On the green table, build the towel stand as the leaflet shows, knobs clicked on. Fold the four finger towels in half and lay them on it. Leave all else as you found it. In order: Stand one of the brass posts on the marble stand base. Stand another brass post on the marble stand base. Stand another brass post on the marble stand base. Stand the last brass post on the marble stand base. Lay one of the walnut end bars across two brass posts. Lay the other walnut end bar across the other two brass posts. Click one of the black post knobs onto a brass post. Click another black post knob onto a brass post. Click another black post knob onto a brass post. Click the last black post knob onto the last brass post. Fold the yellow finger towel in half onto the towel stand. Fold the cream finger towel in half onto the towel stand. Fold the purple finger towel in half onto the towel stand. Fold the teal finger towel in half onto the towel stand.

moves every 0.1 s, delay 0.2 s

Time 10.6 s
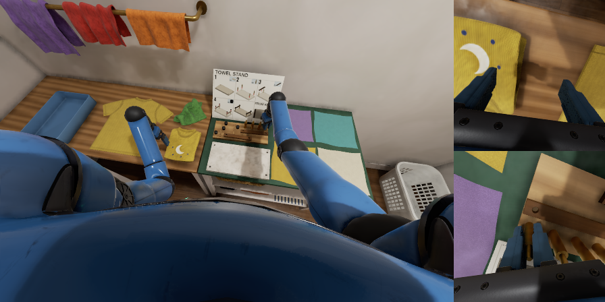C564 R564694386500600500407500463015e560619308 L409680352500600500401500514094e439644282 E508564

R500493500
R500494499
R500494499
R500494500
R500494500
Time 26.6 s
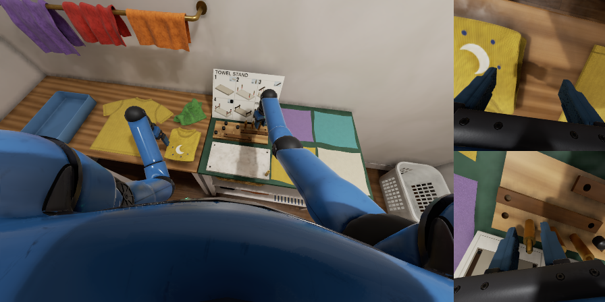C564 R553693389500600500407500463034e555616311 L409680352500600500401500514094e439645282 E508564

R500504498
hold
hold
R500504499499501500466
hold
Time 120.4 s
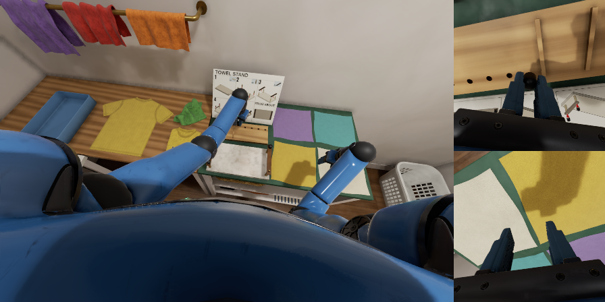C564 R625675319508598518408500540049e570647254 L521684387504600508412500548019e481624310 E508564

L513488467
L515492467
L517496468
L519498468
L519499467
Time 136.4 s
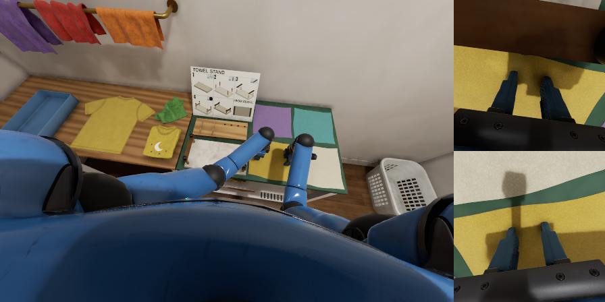C564 R589704334500600500480500402035e564647259 L547704343500600500520500598036e489634290 E508564

R501503500500500500495 L499503500499500500497
hold
L500503500500500500497
R500502501
R500502500500500500494 L499503499500500500497
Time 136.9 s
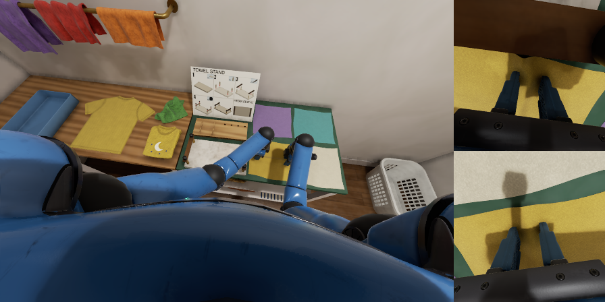C564 R589704334500600500480500402031e564647259 L548704343501600500520500598028e489633290 E508564

hold
L500504500499500501497
R501503500 L500503500
R501503500500499500495 L499503499500500500497
hold
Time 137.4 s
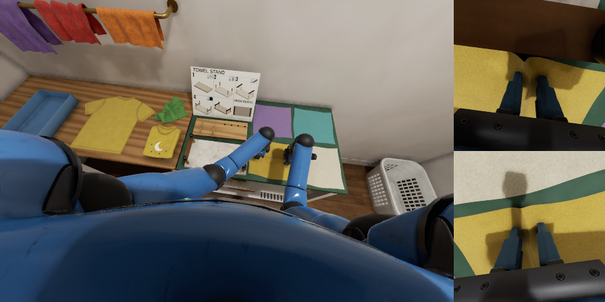C564 R589704334500600500480500402025e564647259 L548704343500600500520500598023e489633291 E508564

L499504499500500500497
hold
R500502501500500500494 L500504500499500500497
hold
R501503501500500500494 L500503500500500500493
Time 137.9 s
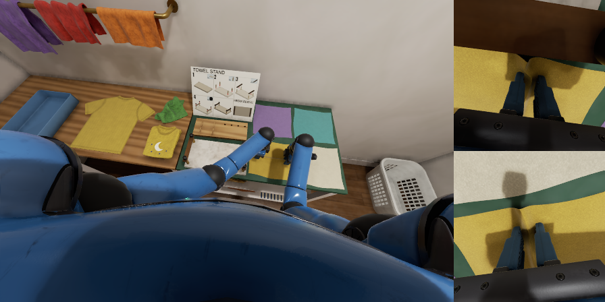C564 R589704334500600500481500402015e564647259 L548704343500600500520500598016e489634291 E508564

hold
L499504500500500500497
hold
R500502501500500500495
R500503501500500500495
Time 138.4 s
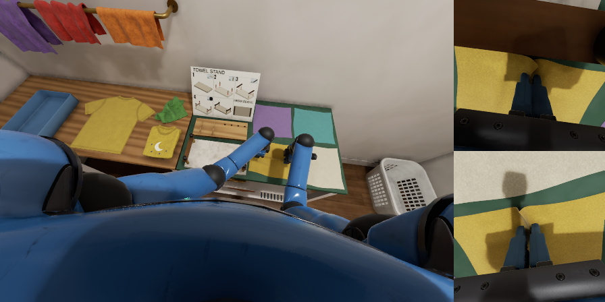C564 R589704334500600500481500402003e564647259 L548704343501600501520499598005e489634290 E508564

hold
hold
hold
R501502501
hold
R500503501
hold
hold
hold
R500502501 L500505500
hold
L499504500
R500503501
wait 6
R501502501
hold
R500503501
L499505500
hold
L499504500
hold
hold
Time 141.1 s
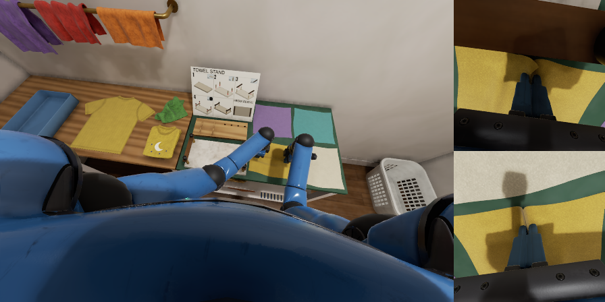C564 R589704334500600500481500402002e564647259 L548704343500600500520499598005e489634290 E508564

hold
hold
L500505500
hold
L499504500
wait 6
L500505500
hold
L499504500
hold
hold
hold
hold
hold
L500505500
hold
L499504500
hold
hold
hold
hold
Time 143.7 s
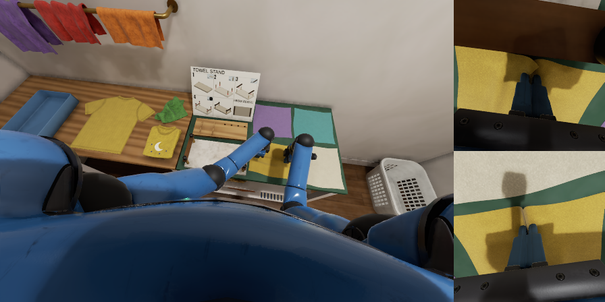C564 R589704334500600500481500402002e564647259 L548704343500600500520499598005e489634290 E508564

hold
R501500501 L500502500
R501497501 L499500500
R500492501500501500500 L499494500
R500487500 L499487500499500500495
R500482500 L500482499
R500479500 L500479499500500501500
R500478500 L500479498
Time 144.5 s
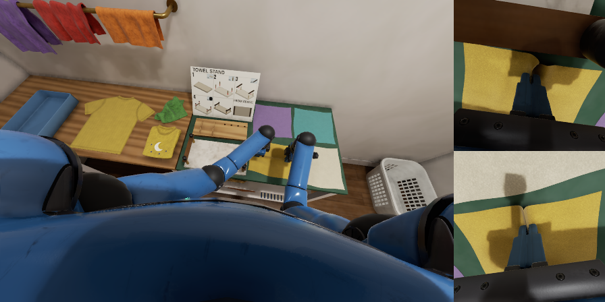C564 R589698334500600500480500402002e564647258 L547698343501600499520500598003e488634289 E508564

R500478500 L500479499
R500478501503500500500 L500478500503500500500
R500479501506500499500 L500478500506499499500
R500479500507500499500 L499479499507499498500
R500477500508499499500 L500478499508499498500
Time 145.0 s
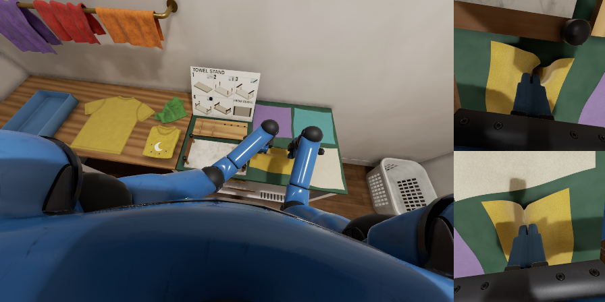C564 R589686334501600505480505402002e563647258 L547686342501600504519496598002e487635287 E508564

R500478500509499498500 L500478499509499499500
R500479500508499498500 L500478499508499499500
R501478501508499499500 L500478500508499499500
R501479501508499499500 L500479500508499499500
R500482501507499499500 L500482500507500499500
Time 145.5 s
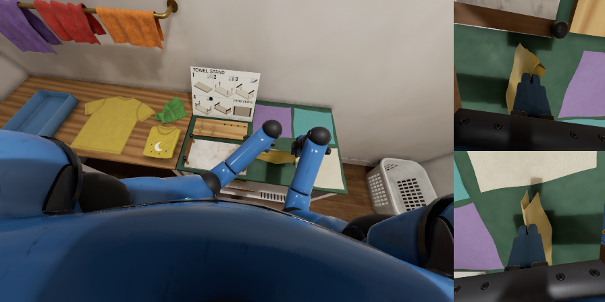C564 R589672335503597523482523404002e562648254 L547672342504598522517478596002e485638283 E508564

R500485500506500499500 L500485499506500499500
R500489500504500499500 L500490499504499499500
R500494500502500499500 L500494500502499500500
L500497501501500500500
R500499500
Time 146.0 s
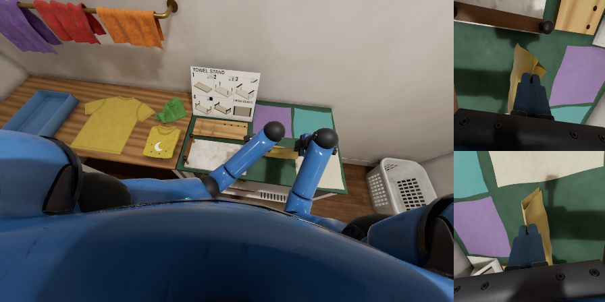C564 R589666335505595530483531406002e562648252 L547666342505595529516470594002e484639281 E508564

hold
hold
hold
R500500500
hold
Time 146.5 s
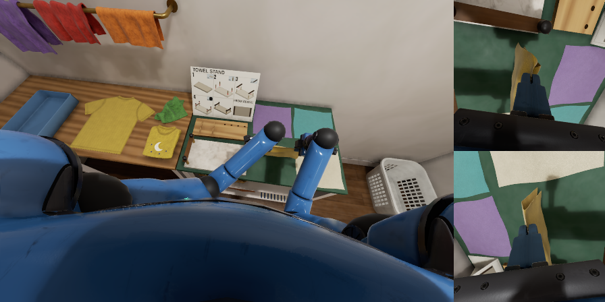C564 R589666335505595530483531406002e562648252 L547666342505595530516470594002e484639280 E508564

hold
hold
hold
hold
hold
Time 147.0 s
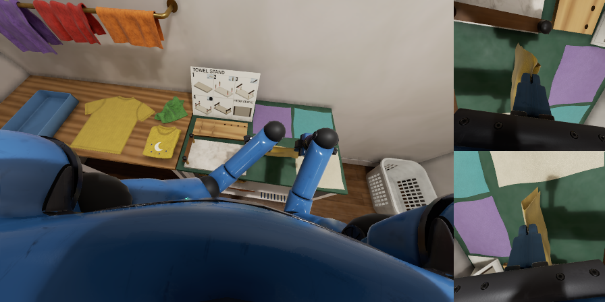C564 R589666335505595530483531406002e562648252 L547666342505595530516470594002e484639280 E508564

hold
hold
hold
hold
hold
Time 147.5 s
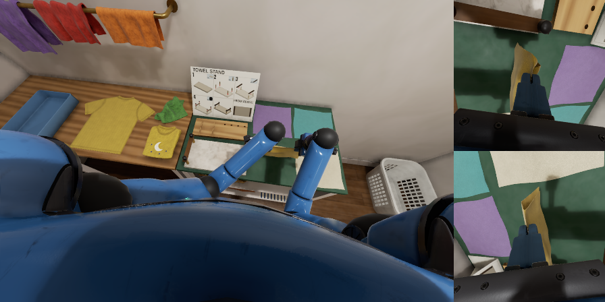C564 R589666335505595530483531406002e562648252 L547666342505595530516470594002e484639280 E508564

hold
hold
R499499500501500500500 L500499500501500500500
R499497500 L499497500
R499494501502499500500 L499494500502500500500
R499491501503499500500 L499491500503500500500
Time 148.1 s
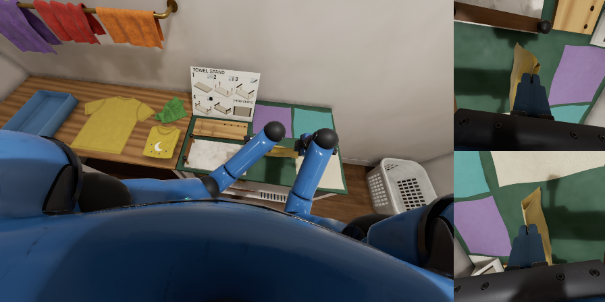C564 R589665335505595531483531407002e562648251 L547666342505595530516469594002e484639280 E508564

R499488501504500499500 L499487500504500499500
R499485502505500499500 L498484501505499499500
R498482502506499499500 L498482502506499499500
R497479502506499499500 L498479502507500499500
R495478503507500499500 L496477502508500499500
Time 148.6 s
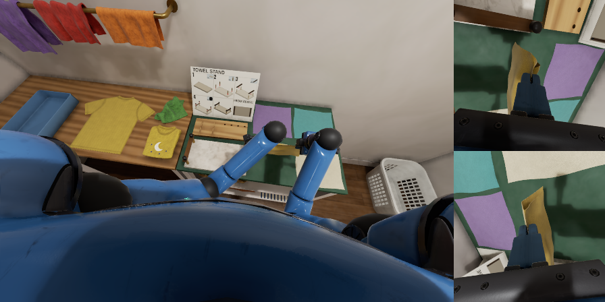C564 R589658336506592539485540409002e561648251 L546658343506592538515461591002e484640279 E508564

R493478504508500499500 L493477503508499499500
R489480504507499499500 L488480503507499499500
R484483505505499499500 L484484504506500499500
R478489506503499499500 L479489505
R474494506 L474494506
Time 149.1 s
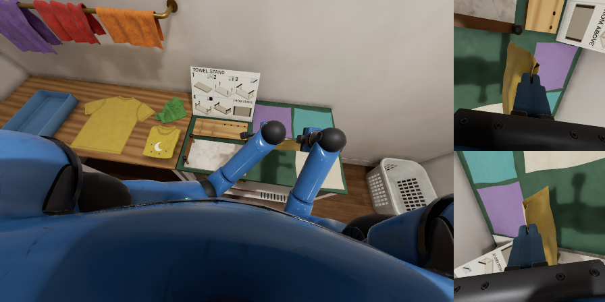C564 R583647338507586550487551415002e561648251 L541647344508586551513449585002e482641277 E508564

R472497506 L471498506
R471499506 L470499506
R470500506 L470500506
R470500506 L470500506
R470500506 L470500506
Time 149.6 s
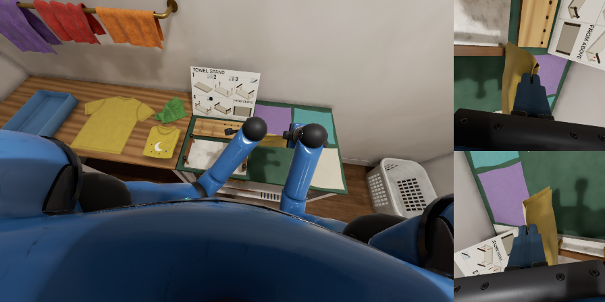C564 R568645341508586551488552415002e558648252 L525645348508586551513448585002e473644276 E508564

R469500506 L470500506
R469500506 L470500506500499500500
R470499506 L470500506
R470499506 L470499506
R470500506 L470500506
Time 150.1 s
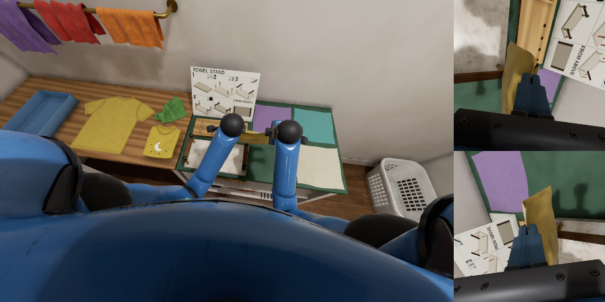C564 R551645345508586551488552415002e555648256 L508645351508586551513448585002e465646274 E508564

R470499506 L470500506
R470500506 L470500506
R469500506 L470499506
R470500506 L469499506
R470499506 L470500506
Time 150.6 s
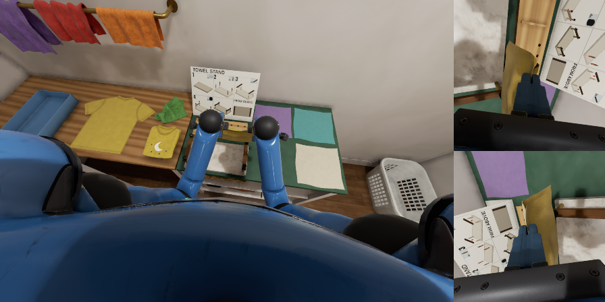C564 R532645349508586551488552415002e550646261 L490645355508586551513449585002e459647271 E508564

R471500506 L471501506
R474503506 L473504506
R477508505 L477508506
R481513505499499501500 L482513505499499501500
R486518505497499501500 L486517504497499501500
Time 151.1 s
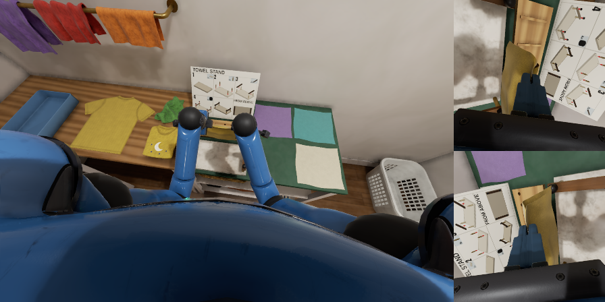C564 R518647352508586551488552415002e544645266 L476647358508586551513449585002e455648269 E508564

R491522504497500501500 L491522504497500501500
R494524504497500501500 L494524505497500501500
R496523503497500501500 L496523503497500500500
R498521503497500501500 L497521502497500500500
R498518502497500500500 L498518502
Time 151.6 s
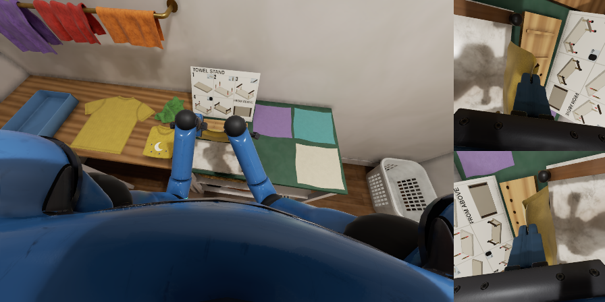C564 R513659354506589546487546412002e543644266 L471659361507589546513454588002e453648267 E508564

R498515502498500500500 L499515502498500500500
R499512502 L499512502
R500510501499500500500 L499509502499500501500
R500506500 L499506501
R499503501 L500503500
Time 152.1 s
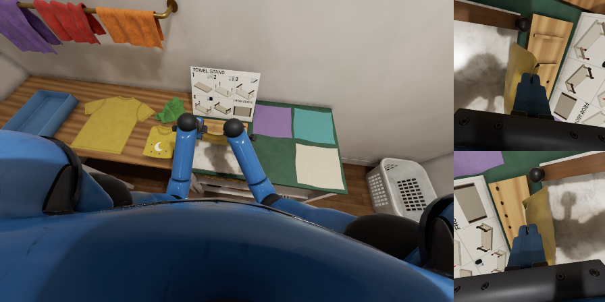C564 R512667356506590542487543411002e544645266 L470668362506590542513457589002e453649266 E508564

hold
hold
hold
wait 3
R500501499 L500501499
R500502498 L500502498
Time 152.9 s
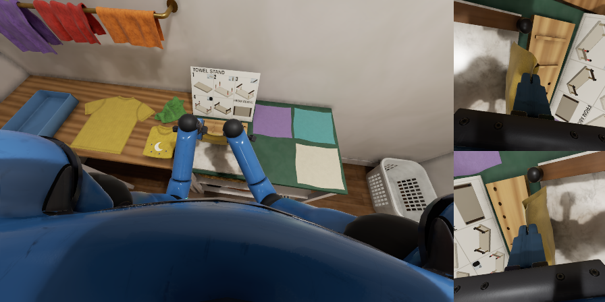C564 R512668356506590542487543411002e544645266 L470668362506590542513457589002e453649266 E508564

R500504496501500500500 L499504497501500499500
R500506494502500500500 L499506495502500499500
R500508492503500500500 L499508492503500499500
R499510491504500500500 L499510491504500499500
R498511489505500499500 L499511489505500499500
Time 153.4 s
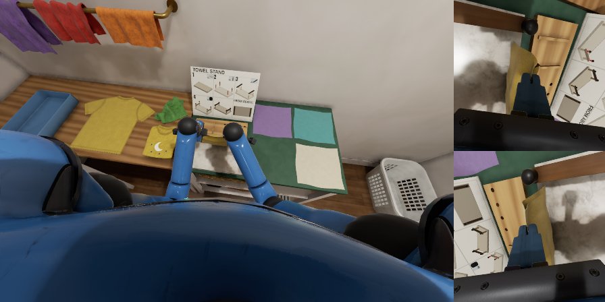C564 R512671353506589545487545412002e546646261 L470671360507589545513455588002e452649260 E508564

R499512487505500499500 L499511488506500499500
R498512487506500499500 L498512487506500499500
R498512488506500499500 L498512487506500499500
R498512488506499500500 L498512487506500499500
R499511487506500500500 L499512488506500500500
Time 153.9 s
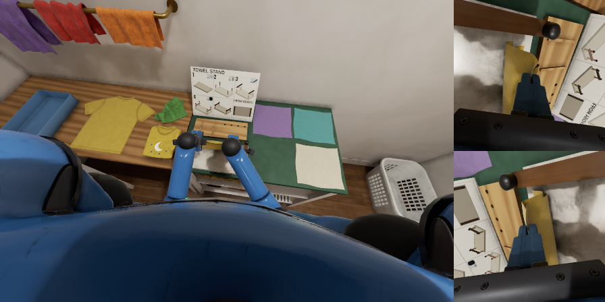C564 R511678347508584554488554417002e550648251 L469678353509584554512446583002e449649246 E508564

R499511487506500499500 L499512488506500500500
R498512487506500499500 L498511487506500499500
R498512487505500499500 L498511487506500499500
R498512487505500499500 L498512487506500499500
R498512487506500499500 L498512487506500499500
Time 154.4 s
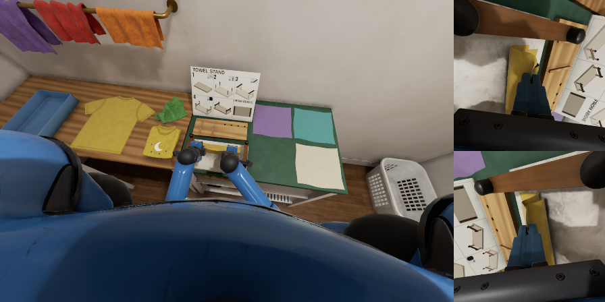C564 R510685340509577563489563423002e556649242 L468685346510577563511437577002e446646231 E508564

R499511487506500500500 L498511487506500499500
R499511487505500500500 L499511487506500499500
R498511487505500499500 L499511487506500499500
R498510488505500499500 L498510488505500499500
R499510489505500499500 L498510488504500499500
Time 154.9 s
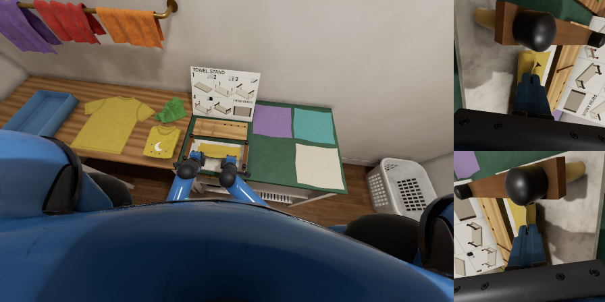C564 R509691333510570571490571431002e562649237 L467691339511570571510428569002e442641220 E508564

R499508491504500500500 L499508490504500500500
R499506493503500500500 L499506493503500500500
R499504495 L499504495502500499500
R499502497 L500502498
R500501499
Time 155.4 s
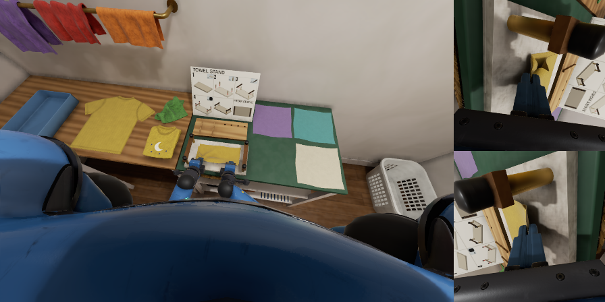C564 R508695328511565575490576436002e565649235 L466695334512565575509424564002e440639214 E508564

hold
hold
R500500500501500500512 L500500500500500500512
hold
hold
hold
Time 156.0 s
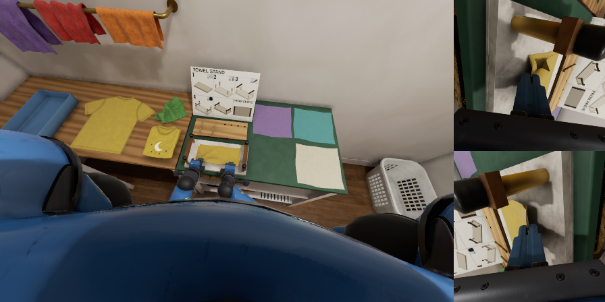C564 R508695327511564576490576436002e565649235 L466696334512565575509424564002e440639214 E508564

hold
hold
hold
hold
R500499499499500500500 L500499498499500501500
R500498497498500500500 L499498497498500501503
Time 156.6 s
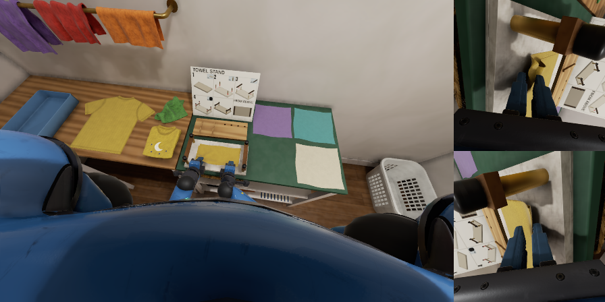C564 R508695327511565576490576436014e565649235 L466695334512565575509424564014e440639214 E508564

R499496495496500500503 L499496495497500501500
R498494493495500500504 L499494492495500501504
R499492491493500500500 L499492491494500501500
R499491490492500501506 L499491491493500501507
R499490492492500501500 L499490491492500501500
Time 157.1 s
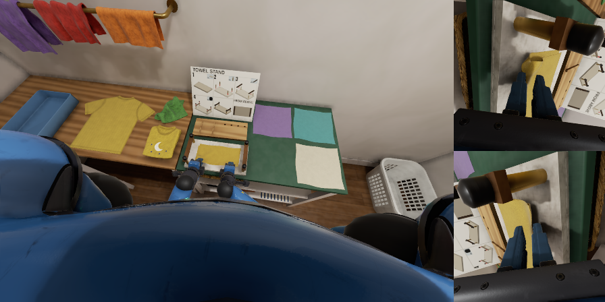C564 R508693324511571570490571430016e565649235 L466693330510570570510429570018e439638213 E508564

R499489493491500501503 L499489492491500502500
R499488494491500501500 L499488494491500502500
R499488495492500501505 L500487495491500501507
R499487495492500501500 L500487496492500501500
R500485497493500501507 L500486498494500501508
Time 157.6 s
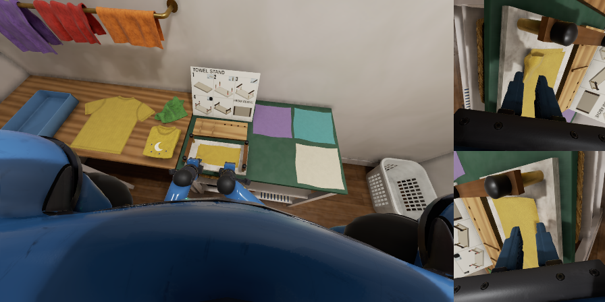C564 R507687320509581558489558420028e563649236 L465687326508581558512442580028e440639215 E508564

R500483500495500501500 L500484499495499501500
R500483501496501501508 L500482500496499501507
R500483501497501500500 L500482502497500500500
R500482501497500500505 L500483502497500500505
R500485501497500500500 L500485501497500500500
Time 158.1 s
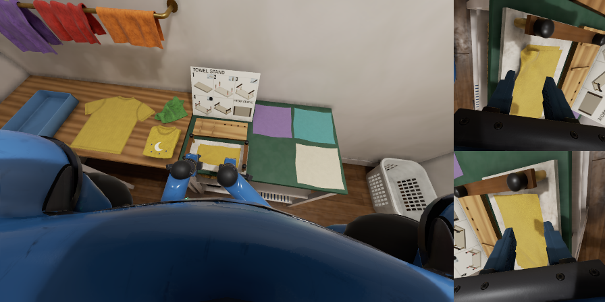C564 R507677320508586550488550414043e559649239 L465678326507586550512449585043e442641220 E508564

R500488501498500500500 L500487501497500500500
R500491501 L500491501
R500494501499500500500 L500495501499500501500
L500498500
R500500500500500500503 L500499500500500500503
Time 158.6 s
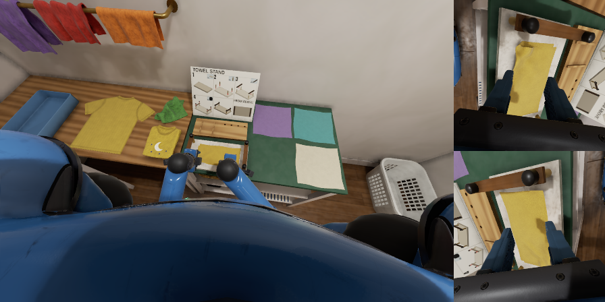C564 R507671320507588546488547413048e556649242 L465672326506588546513453587048e443643225 E508564

hold
hold
hold
hold
hold
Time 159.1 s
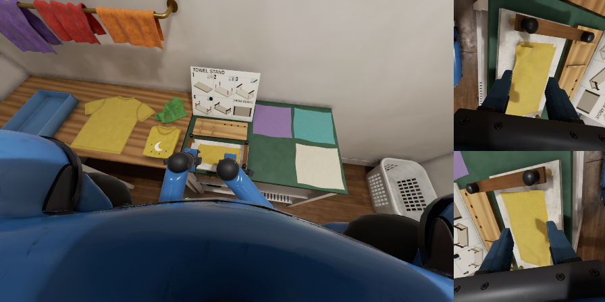C564 R507671320507588546488547413051e556649242 L465671326506588546513453587051e443643225 E508564

R503498503499500500500 L503499503
R506496506498500500500 L506497506499500500500
R510493512497500501500 L510494512497500500500
R514491517496500501500 L514491517495500500500
R521490520495500501500 L521489521494500501500
R528490521494501501500 L528489522493501501500
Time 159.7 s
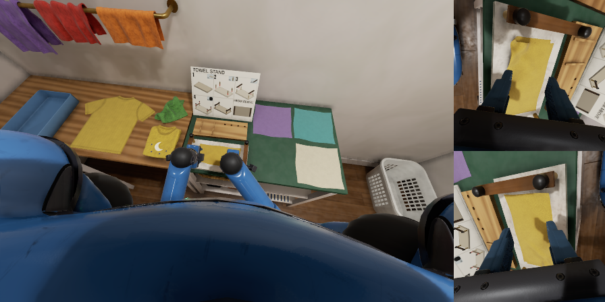C564 R512669325506590542487543410051e554649245 L470669331506590543513457589051e445647236 E508564

R535493516495501501500 L535492516494501501500
R540495509496500501500 L540496509496500500500
R544498503497500500500 L544498504498500500500
R546500501 L545499501498500500500
R546500500498500500500 L545500500497500500500
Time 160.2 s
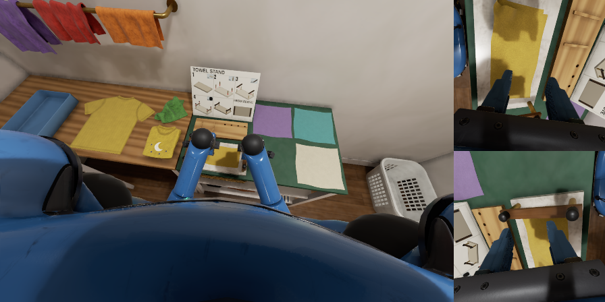C564 R532665332504594534486534407051e555649247 L490666339505594534514465593051e452649257 E508564

R545501500497501500500 L545501501497501500500
R545501502497501500500 L546501502497501500500
R545501502 L546500502497500500500
R546501501498500499500 L546500502498500500500
R546501500497500499500 L545500501498500500500
